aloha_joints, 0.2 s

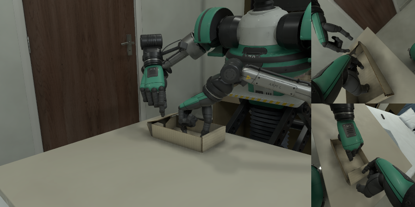R joints 46 45 -31 123 65 -90 16, 441 -123 70, -22 1 -98, 76 63 -16, 22, tips 15 23 124, 15 76 126, 6 43 74, -10 40 66, -22 40 59. L joints 56 38 -55 115 68 -69 -28, 444 5 16, 16 0 -99, -6 100 -1, 32, tips 10 -14 124, 15 -79 125, 6 -44 73, -10 -41 64, -22 -39 58. Torso joints 182. Base. Camera 1052 521 319, -65 -72 -25, -74 67 -3
[0.977, 0.658, -0.956, 2.011, 1.185, -1.200, -0.487, 0.33, 0.010, -0.014, 0.124, 0.015, -0.079, 0.125, 0.006, -0.044, 0.073, -0.010, -0.041, 0.064, -0.022, -0.039, 0.058, 0.806, 0.785, -0.535, 2.150, 1.136, -1.570, 0.274, 0.23, 0.015, 0.023, 0.124, 0.015, 0.076, 0.126, 0.006, 0.043, 0.074, -0.010, 0.040, 0.066, -0.022, 0.040, 0.059, 0.182, 0.000, 0.000, 0.000]

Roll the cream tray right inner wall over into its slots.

[0.953, 0.659, -0.968, 1.979, 1.185, -1.175, -0.516, 0.42, 0.015, -0.009, 0.124, 0.015, -0.084, 0.125, 0.006, -0.044, 0.073, -0.010, -0.041, 0.064, -0.021, -0.039, 0.059, 0.797, 0.787, -0.514, 2.072, 1.327, -1.498, -0.168, 0.26, 0.015, 0.022, 0.124, 0.014, 0.081, 0.126, 0.006, 0.043, 0.075, -0.010, 0.040, 0.066, -0.021, 0.040, 0.059, 0.181, 0.000, 0.000, 0.000]
